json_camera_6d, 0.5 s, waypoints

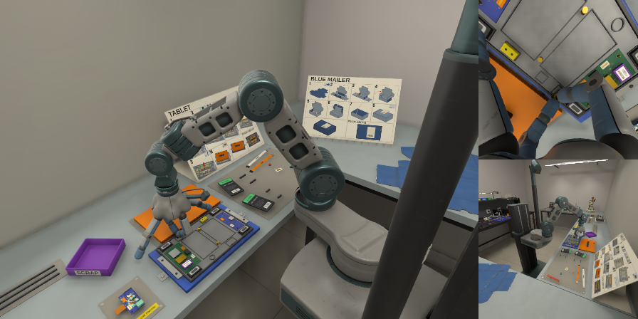R -183 219 846, 5 86 52, -68 40 -61, 160, tips 0 -126 136, 11 0 146, 0 125 137, -11 0 146. Base. Camera 1473, -4 -86 -52
{"arm": {"position": [-0.183, 0.219, 0.846], "rotation": [0.731, 0.324, -0.601, -0.681, 0.404, -0.611], "gripper": 0.160, "thumb": [0.000, -0.126, 0.136], "index": [0.011, 0.000, 0.146], "middle": [0.000, 0.125, 0.137], "ring": [-0.011, 0.000, 0.146]}, "base": [0.000, 0.000, 0.000]}

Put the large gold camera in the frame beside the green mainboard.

{"arm": {"position": [-0.183, 0.223, 0.848], "rotation": [0.731, 0.326, -0.600, -0.682, 0.400, -0.613], "gripper": 0.160, "thumb": [0.000, -0.126, 0.135], "index": [0.002, 0.000, 0.139], "middle": [0.000, 0.126, 0.136], "ring": [-0.002, 0.000, 0.139]}, "base": [0.000, 0.000, 0.001]}
